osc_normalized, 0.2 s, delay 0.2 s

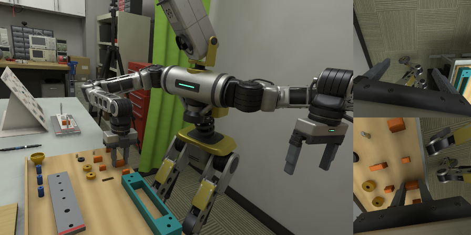R 340 -92 34, 0 -1 -100, -97 25 0, 32. L 169 450 206, 0 0 -100, 86 -51 0, 110. Base. Camera 743 481 441, -74 -60 -30, -65 75 11

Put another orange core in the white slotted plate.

[-0.005, -0.178, 0.146, 0.000, 0.000, 0.000, 0.62, 0.000, 0.000, 0.000, 0.000, 0.000, 0.000, -1.00, 0.000, 0.000, 0.000]
